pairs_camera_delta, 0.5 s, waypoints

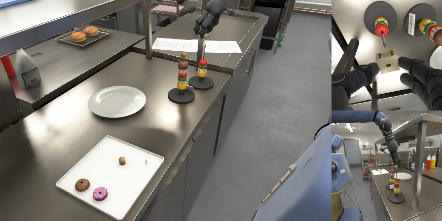R 184 -376 1190, -35 66 67, -66 34 -67, 33, tips 0 -24 179, 15 28 181, -15 35 178. Base. Camera 1552, 1 -81 -59

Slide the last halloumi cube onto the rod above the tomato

position x=+6 y=+54 z=+36 grip=-15 thumb thumb_x=+0 thumb_y=+4 thumb_z=-1 index index_x=+0 index_y=-6 index_z=-1 middle middle_x=+0 middle_y=+0 middle_z=+0 | base forward=+0 left=+0 turn_left=+0.0
